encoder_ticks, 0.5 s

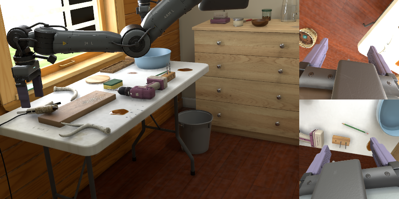R joints -32 104 15 102 -70 8 109, 384 -539 1027, 0 0 -100, 0 -100 0, 94. L joints 45 10 13 56 -9 -102 -7, 644 401 963, 0 0 -100, 0 -100 0, 94. Torso joints 659. Base. Camera 79 1486 1362, 14 -93 -35, -99 -13 -7
1683,3235,2221,3206,1246,2143,3289,94,2558,2162,2191,2688,1949,888,1963,94,659,0,0,2048

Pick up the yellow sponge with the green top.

1686,3233,2220,3206,1245,2141,3287,94,2558,2162,2190,2687,1950,888,1964,94,659,-16,7,2173
